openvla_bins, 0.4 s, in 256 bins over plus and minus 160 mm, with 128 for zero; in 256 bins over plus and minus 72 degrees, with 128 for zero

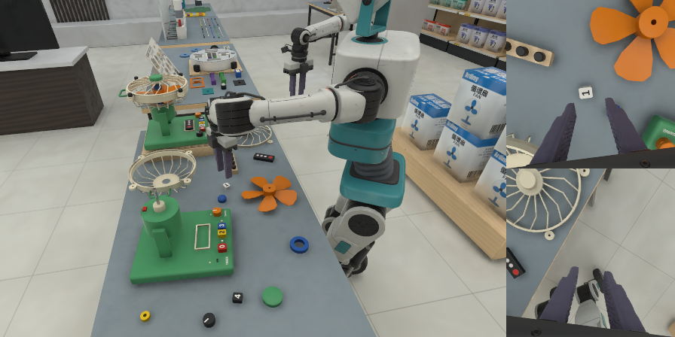R 198 -324 1369, 2 81 58, 83 -34 44, 38. L -106 10 1125, 2 81 59, 59 46 -66, 46. Base. Camera 756, -2 -81 -59

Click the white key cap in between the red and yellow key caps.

127 128 128 128 128 128 75 128 128 128 128 128 128 92 128 128 127
